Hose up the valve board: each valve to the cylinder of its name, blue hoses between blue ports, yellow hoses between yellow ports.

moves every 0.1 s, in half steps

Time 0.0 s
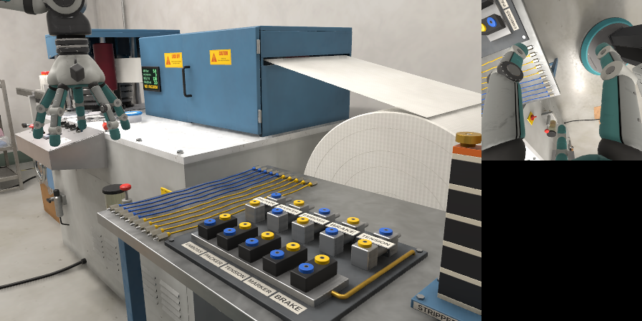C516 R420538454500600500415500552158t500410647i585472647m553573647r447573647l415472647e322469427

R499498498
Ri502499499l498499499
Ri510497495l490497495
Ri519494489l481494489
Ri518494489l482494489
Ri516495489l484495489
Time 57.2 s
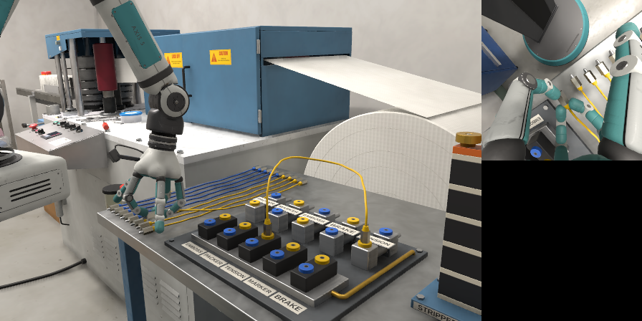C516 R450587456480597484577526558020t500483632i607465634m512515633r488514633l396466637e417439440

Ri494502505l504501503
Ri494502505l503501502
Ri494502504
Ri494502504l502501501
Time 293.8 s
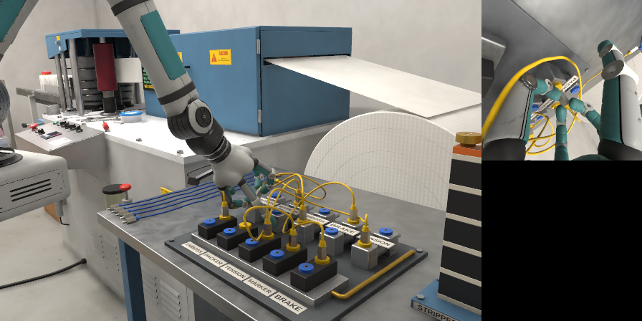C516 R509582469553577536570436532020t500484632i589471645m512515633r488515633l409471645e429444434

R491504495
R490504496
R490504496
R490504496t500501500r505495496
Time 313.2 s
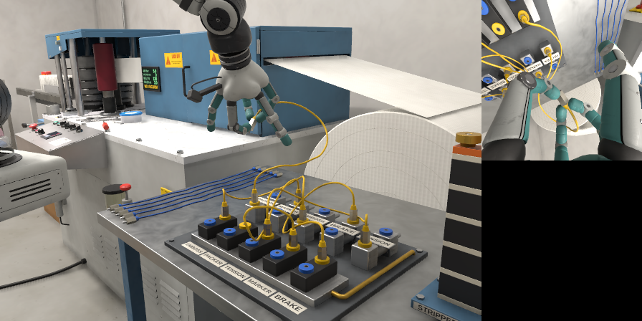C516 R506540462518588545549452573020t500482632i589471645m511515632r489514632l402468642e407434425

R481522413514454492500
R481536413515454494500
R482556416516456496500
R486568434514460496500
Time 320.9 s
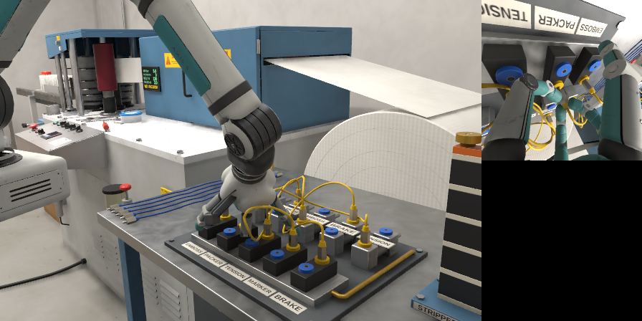C516 R501581438495579561507439579017t500486629i589471645m511514632r489513632l402468642e441452411

R495506498496500500500t500501500i501500500m495496497r505496497
R494508496490502502500t500504498m494494495r506494495
R494506496482500503500
R496502500473500503500t500504498i499500500m493493495r507492495
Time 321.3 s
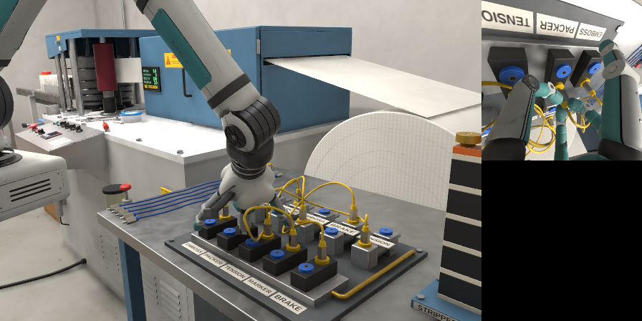C516 R501581437495584553508447584013t500489628i590471645m511512630r489512632l402468642e440451412

R497500503461502501500m493494496r507493495
R497498508454504498500
R497496508457504496500
R497496503465502495500
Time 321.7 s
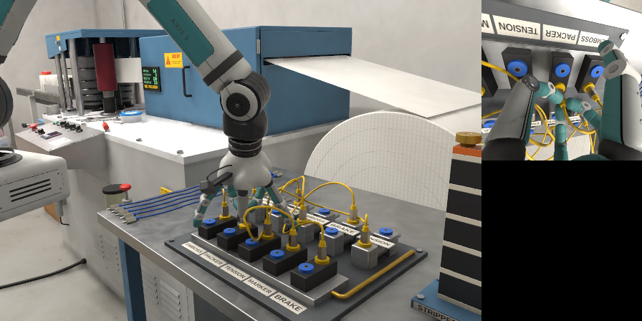C516 R501580437497597526510475596011t500489629i589471645m510509629r489511632l402468641e433445421

R497496499469500493500
R496496500472500494500
R496496502475502497500t500503497
R498496501478502500500
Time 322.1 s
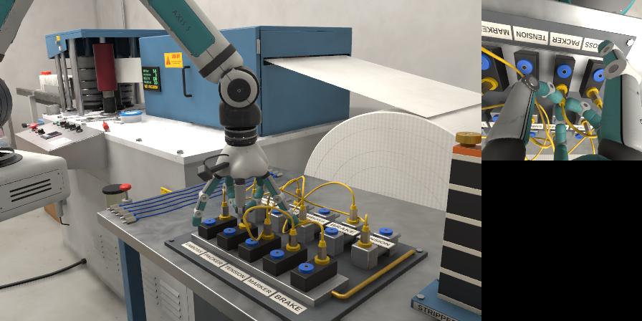C516 R500580437500600506510494599010t500488630i589471645m509509630r490510631l402468641e430443426

R500498500487500501500t500501498m498499499r504498497
R499498498t500502499m498498499r504497498
Rr503497498
Rt500503499
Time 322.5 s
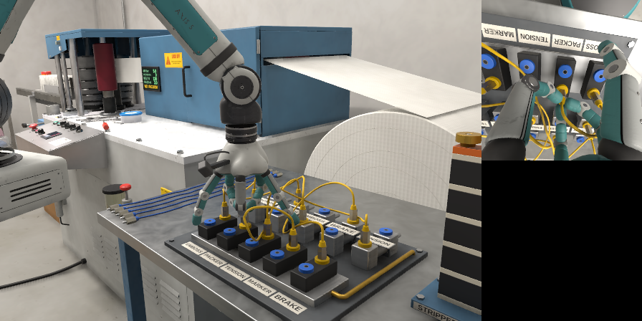C516 R500579437500600502510498599009t500488629i589471645m508509630r491510631l402468641e430443427

Rt500503498m497497498r503496497
Rt500505496i501500500m497496497r503495496
R499500503497500499500t500509493i502500500m494492494r506491493l497499498
R500500504496500500500t500510492i501500500m494491493r507490492l498499498
R501502502t500511491m493490492r507489491
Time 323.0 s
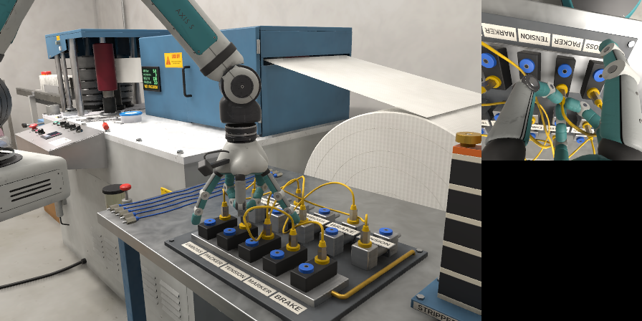C516 R500579437500600500510500599008t500489629i591471645m508509630r491510632l401468641e430444428

R500506500t500512489m493490490r507488489
R497512499t500514489m492488490r508487489l503501502
R496516500m492488489r508487488l505502503
R495522498i499500500
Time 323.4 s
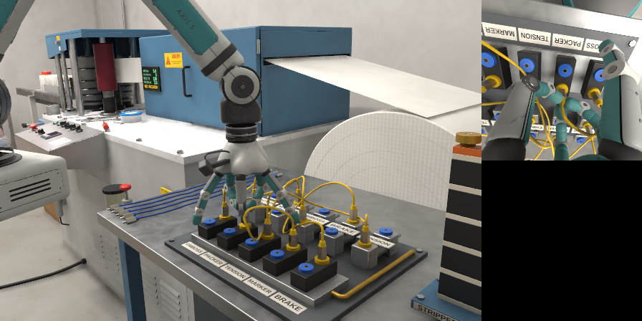C516 R501580437501600500510500599008t500489629i590471645m509509630r492510632l403468641e430444428

R495526498
R495528498t500513490m489489490r510487488l503501501
R496524500
Rm490491492l503501501
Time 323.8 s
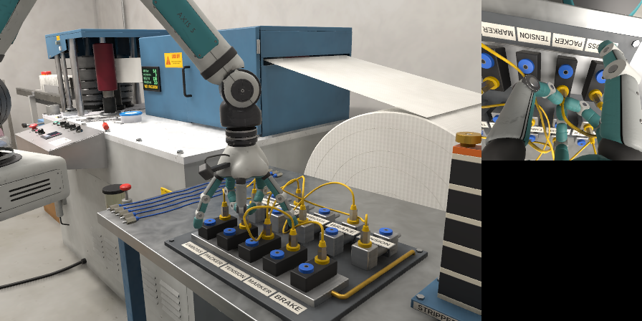C516 R501581437501600500510500599007t500489628i589471645m508507629r492511631l407470644e431444428

Rl504501502
hold
hold
R496512500
R496502500500500500500
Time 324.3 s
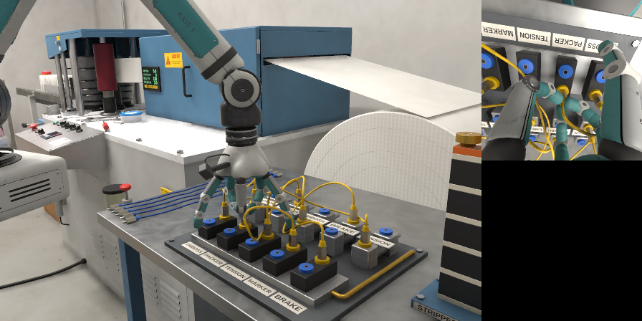C516 R501581437501600500510500599007t500489629i589471645m508507629r492510632l411471645e431444428

R496500500
R497498499l499500500
Rt500505495i506498497m495498495r505494492l493498497
R497498499t500489502i513496493m504511502r495507499l487496492
Rt500478505i518494489m511520504r489516502l481494487
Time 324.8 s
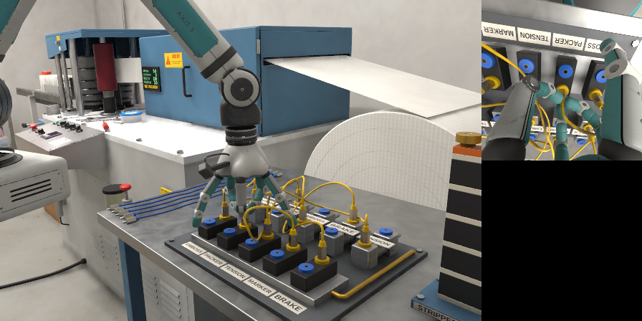C516 R501581437501600500510500599008t500489629i594470643m508508630r492511631l406469643e431444428

Rt500476506m513521505r487518504l483494487
R498498501t500484504i512496491r490514504
Rt500494501i508497493m505506501r496506501l493498494
hold
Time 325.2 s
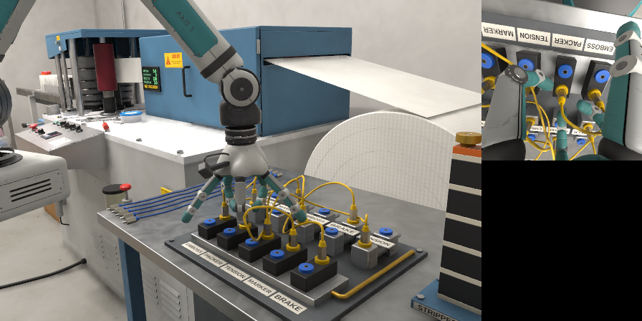C516 R501581437501600500510500599052t500466635i610464632m520528635r480527635l389464631e430444428

hold
Rm500500501
R497496499
R497494499
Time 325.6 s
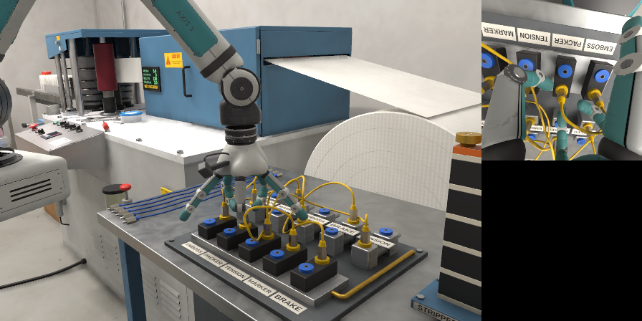C516 R500580437501600500510500599052t500466635i612463629m520528635r480527635l387464629e430444428

R497492499
R498490501498500501500
R498488501
R500482500
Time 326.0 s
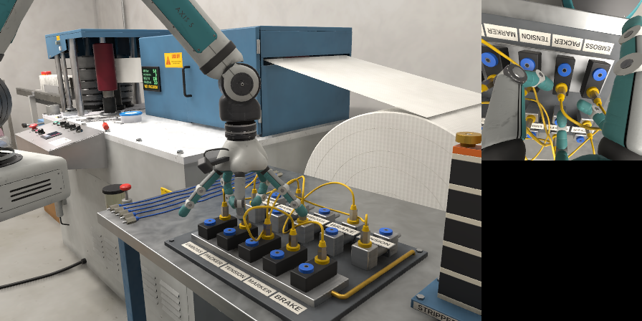C516 R500578437501600499510500599052t500466635i612463629m520528635r480527634l387464629e429443428

R499476498501500502500
R497476499
R498478501
R498478501
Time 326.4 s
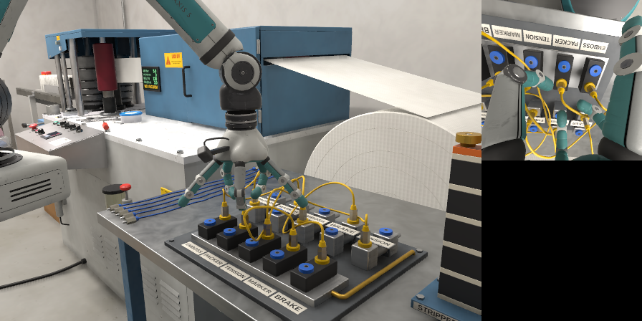C516 R500573437500600500510500599052t500466635i612463629m520528635r480527634l387464629e427442427

R497474499
R499468498
R499460498
R498452501
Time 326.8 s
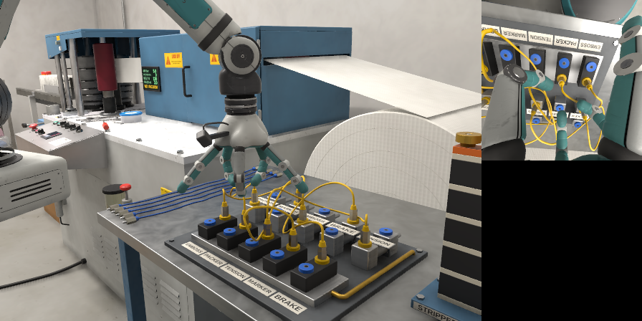C516 R500566437500600500510500599052t500466635i612463629m520528635r480527634l387464629e422439427

R498444501t500502498m499499498r501498498
R498438501t500505498m497496497r503496498
R499434498t500505498
R499440498t500501500m499499499r501499499
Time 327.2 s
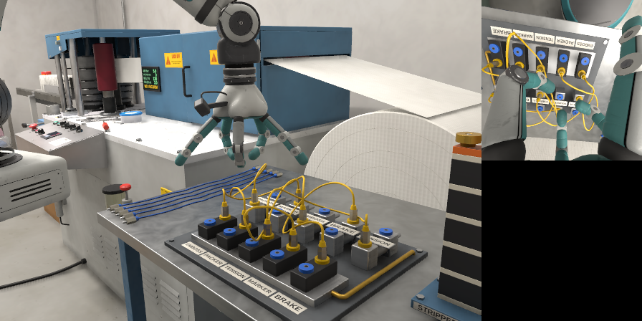C516 R500552437500600500510500599044t500470633i612463629m518525633r483524633l387464629e415436426

R497452499t500506496i497501503m496495496r504495496l503501503
R500474500t500499500i501500500m499499500r501499500l500499500
R500492500m499499500r501499500l500499500
Rt500506497i497501502m496494497r504494497l503501502
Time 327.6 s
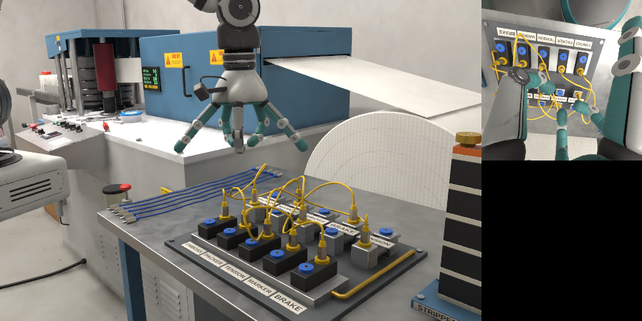C516 R500547437500600500510500599041t500470632i613463629m516523632r484522632l388463629e412435425

Rt500501501i501500500m500500501r499501501l499500499
Rm501501501l499500499
hold
hold
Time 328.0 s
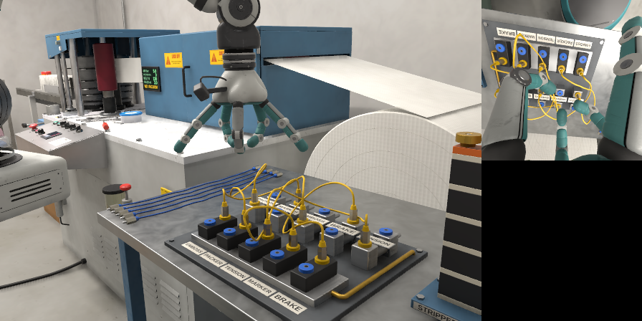C516 R500547437500600500510500599040t500472633i613463629m517523632r483523632l388463629e412435425

R499500498t500499500
hold
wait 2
R474500515498504501500
R446502531497510499500
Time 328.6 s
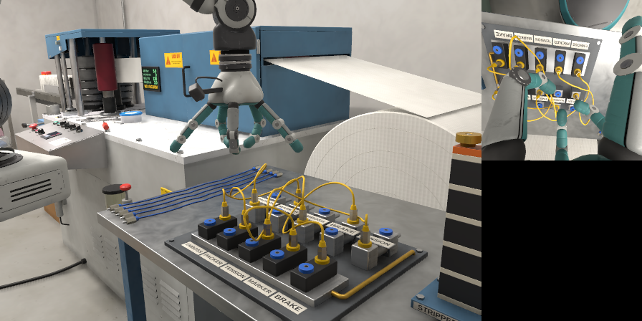C516 R497548439500600499513501599041t500471633i613463629m517523633r483523633l388463629e411435426

R423504545496516500500
R410506555494520500500
R405506559493524503500
R404506560491528504500
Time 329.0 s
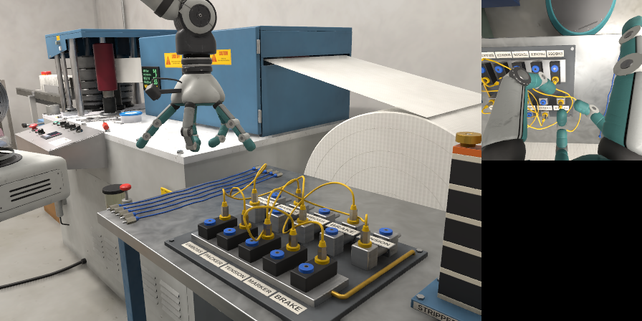C516 R477549451499600493529507595041t500471633i613463629m517523633r483523633l388463629e399432426

R402506560489532505500
R402508560490534506500
R402510560492534508500
R404512560492534508500
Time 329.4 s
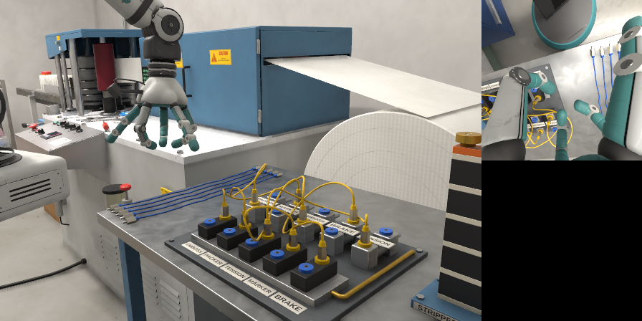C516 R455551465493599486552515584041t500471633i613463629m517523633r483523633l388463629e391431426

R405518559492534508500
R409530557493532509500
R425554549495528509500
R444578536497524508500
